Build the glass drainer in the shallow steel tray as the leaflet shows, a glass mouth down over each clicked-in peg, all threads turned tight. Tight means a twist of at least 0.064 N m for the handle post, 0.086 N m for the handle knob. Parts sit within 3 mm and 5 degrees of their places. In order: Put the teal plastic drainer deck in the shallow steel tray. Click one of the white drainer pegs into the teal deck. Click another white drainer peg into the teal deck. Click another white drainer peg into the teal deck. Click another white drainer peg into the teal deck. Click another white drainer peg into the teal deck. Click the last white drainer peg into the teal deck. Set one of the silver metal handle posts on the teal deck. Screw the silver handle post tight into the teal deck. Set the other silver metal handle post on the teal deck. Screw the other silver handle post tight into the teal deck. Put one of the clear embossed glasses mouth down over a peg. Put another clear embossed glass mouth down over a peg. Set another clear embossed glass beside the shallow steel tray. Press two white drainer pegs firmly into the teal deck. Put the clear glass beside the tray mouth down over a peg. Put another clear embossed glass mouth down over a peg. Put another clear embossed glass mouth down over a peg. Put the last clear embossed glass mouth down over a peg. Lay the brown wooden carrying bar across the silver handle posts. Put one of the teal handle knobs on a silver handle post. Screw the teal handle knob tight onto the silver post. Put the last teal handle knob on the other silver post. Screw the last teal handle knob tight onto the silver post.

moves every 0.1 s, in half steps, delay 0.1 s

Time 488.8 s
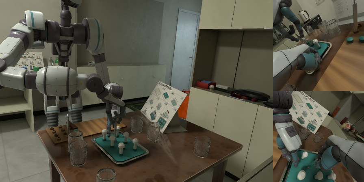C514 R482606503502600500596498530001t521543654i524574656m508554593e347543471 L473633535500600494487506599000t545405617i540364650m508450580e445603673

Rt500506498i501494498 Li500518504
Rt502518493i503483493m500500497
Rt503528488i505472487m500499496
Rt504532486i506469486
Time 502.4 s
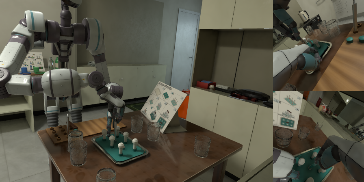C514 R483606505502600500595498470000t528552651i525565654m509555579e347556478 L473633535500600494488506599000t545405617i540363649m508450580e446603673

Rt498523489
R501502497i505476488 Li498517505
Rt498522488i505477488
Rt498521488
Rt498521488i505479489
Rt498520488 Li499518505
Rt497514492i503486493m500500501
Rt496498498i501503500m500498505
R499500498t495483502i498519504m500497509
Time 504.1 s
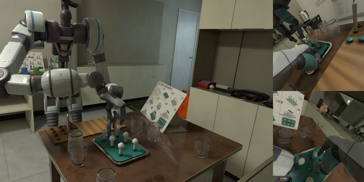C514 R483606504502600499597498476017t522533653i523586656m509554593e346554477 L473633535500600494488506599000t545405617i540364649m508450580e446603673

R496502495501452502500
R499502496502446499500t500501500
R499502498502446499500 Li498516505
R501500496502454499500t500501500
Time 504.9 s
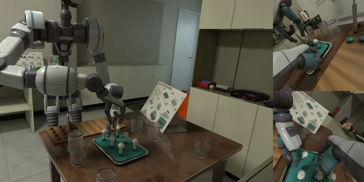C514 R482606503501600500595499530015t522535653i523586656m509554593e347542470 L473633535500600494488506599000t545405617i540364650m508450580e446603673

Li499516504
hold
hold
R503502497t499499500i500498500
Rt500503500i501494500
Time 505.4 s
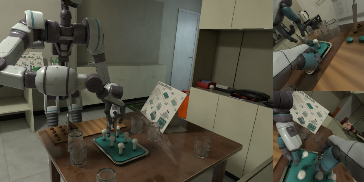C514 R482606503501600500595499530014t522535653i523586656m509554593e347542470 L473633535500600494488506599000t545405617i540364650m508450580e446603673

Ri501494500
Rt500504500i501494500
Rt500503500i501493500 Li498516504
Rt499503500i500493499
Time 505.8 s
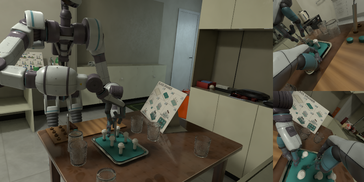C514 R482606503501600500595499530007t522539653i524578656m509554593e347542470 L473633535500600494488506599000t545405617i540364649m508450580e446603673

Rt500503500i501492499
Rt500504500i501492499
Rt500504500i500498499
Rt500504500i500499499 Li499516505
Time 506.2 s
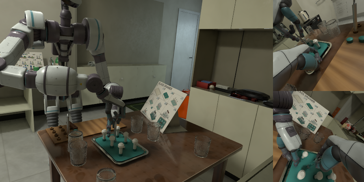C514 R482606503501600500595499530000t522543653i524573656m509554593e347542470 L473633535500600494488506599000t545405617i540364649m508450580e446603673

Rt500501500i501494499
Rt501512496i503481495m500500498
Rt502523491i505470488m500499496
Rt503529488i506465484
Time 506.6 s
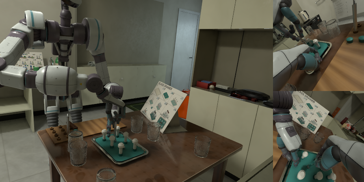C514 R482606503501600500595499530000t521544653i525571656m509554591e347542470 L473633535500600494488506599000t545405617i540364649m508450580e446603673

Rm500500496
Rt504530488i506466484m500500496 Li498517505
Rm500500496
Rm500500496
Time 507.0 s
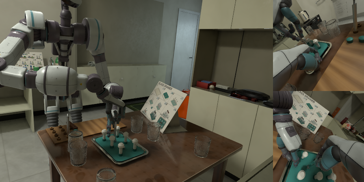C514 R482606503502600500595498530000t521545653i524570656m509553586e347542470 L473633535500600494488506599000t545405617i540364649m508450580e446603673

hold
Rm500500496
R501500497500504500500
R502500499500512500500
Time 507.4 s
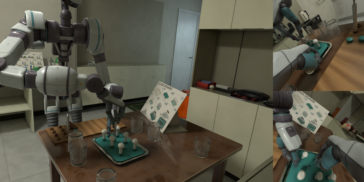C514 R482606503502600500596498529000t521544653i524570656m509554581e347542470 L473633535500600494488506599000t545405617i540364649m508450580e446603673

R502500499500520500500t504529488i506467485m500501498
R502500499500526500500t504523491i505474489 Li498517506
R500500500500530500500t504516495i503481493m500501498
R502500499500532500500t505514496i503483494m500501498
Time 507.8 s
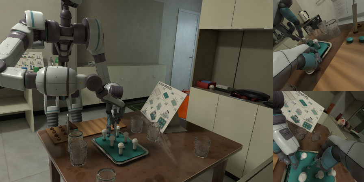C514 R482606503502600501599498512000t519544653i524570656m509555579e345545472 L473633535500600494488506599000t545405617i540364650m508450580e446603673

R502502499498532501500m500502499 Li498515505
R502502499498532501500t506515495e501518510 Li498517504
R500502500500524500500t507519494i503480493
R502502499500514500500i502479492
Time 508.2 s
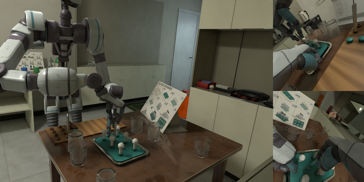C514 R483606503502600500599498490000t518543653i526569656m509556578e345549474 L473633535500600494488506599000t545405617i540365650m508450580e446603673

Rt508523492i502476490 Li499515504
R500500500498506501500t509526490i503474488m500499500
R501500497498506501500t511530488i505471487
R502502499500498500500t512530488i505471487
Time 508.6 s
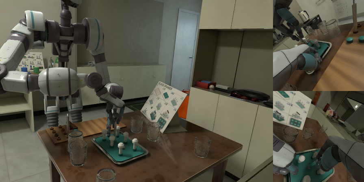C514 R483606503502600499599498485000t517544653i526568656m509556578e345550475 L473633535500600494488506599000t545405617i540364650m508450580e446603673

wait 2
Rt512529489
hold
Rt513531487i505469485
R502502499500506500500
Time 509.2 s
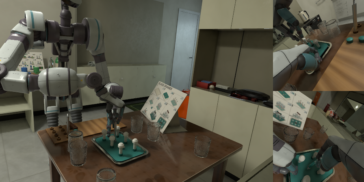C514 R483606503502600500599498487000t517544653i526569656m509556578e345550474 L473633535500600494488506599000t545405617i540364650m508450580e446603673

R502500499500514500500
R502500499500522500500
R502500499500526500500
R502500499501520502500t515532487i505470486 Li499515504
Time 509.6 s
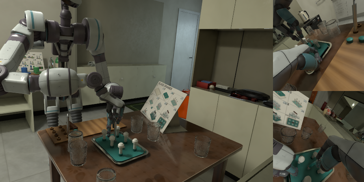C514 R483606504502600500597498476000t516543652i525568655m509556578e346554477 L473633535500600494488506599000t545405617i540364650m508450580e446603673

R502500499501514502500
R501500497500510500500
R502500499498510501500t517532487
R502500499498510501500t518533486
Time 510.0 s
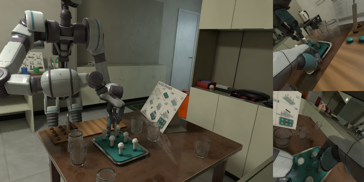C514 R483606504502600500594498467000t517544653i526568655m509556578e347556478 L473633535500600494488506599000t545405617i540364650m508450580e446603673

R501500497500510500500t511531487
R498502494500512500500t497524489i505472486
R498502494498512501500 L499522504i497516505
R498502494499508503500
